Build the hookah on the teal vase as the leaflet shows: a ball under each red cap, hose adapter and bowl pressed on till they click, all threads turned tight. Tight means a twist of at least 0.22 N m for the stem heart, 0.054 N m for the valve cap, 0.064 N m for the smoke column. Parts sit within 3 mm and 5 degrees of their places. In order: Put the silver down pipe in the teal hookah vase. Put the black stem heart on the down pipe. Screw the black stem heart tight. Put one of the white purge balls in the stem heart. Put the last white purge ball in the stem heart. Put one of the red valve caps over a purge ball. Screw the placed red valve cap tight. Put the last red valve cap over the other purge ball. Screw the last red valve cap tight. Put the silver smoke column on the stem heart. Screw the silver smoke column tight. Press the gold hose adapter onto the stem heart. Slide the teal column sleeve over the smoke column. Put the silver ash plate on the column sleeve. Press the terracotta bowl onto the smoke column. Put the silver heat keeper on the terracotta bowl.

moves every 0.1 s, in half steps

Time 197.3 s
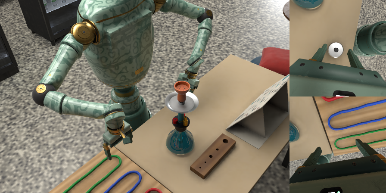C542 R459751448500600499430499429110e390687469 L536782557466588466430500571051e573700637

L504540500
L502538500
L500536502
L500522502
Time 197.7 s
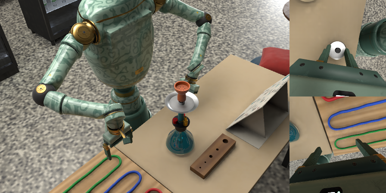C542 R459751448500600499430499429110e390687469 L536791556466588467430499571044e571704635

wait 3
L500500500500500500460
L500500500500500500460
L498498500500500500460
hold
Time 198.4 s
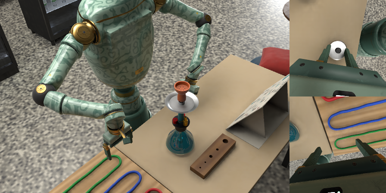C542 R459751448500600499430499429110e390687469 L536791556466588467430500571044e571705634

hold
L500500502500500500479
hold
hold
L500500500
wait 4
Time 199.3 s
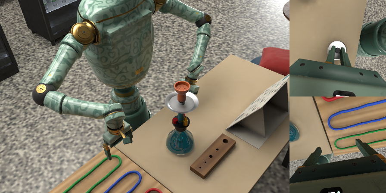C542 R459751448500600499430499429110e390687469 L536791557466588467429500571017e571705634

L500474500
L500446500
L500414496
L500394494
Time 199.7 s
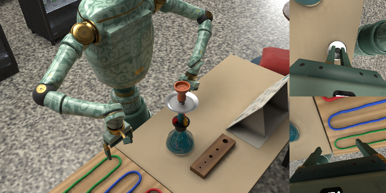C542 R459751448500600499430499429110e390687469 L536784557467589467429500571017e573700637

L498382492
L496380488
L495380484
L495382482e520442491
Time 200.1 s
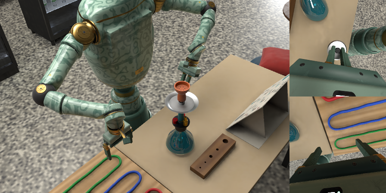C542 R459751448500600499430499429110e390687469 L536756554467589467429500571017e577689639

L495380478
L495380472
L493382466
L493384462
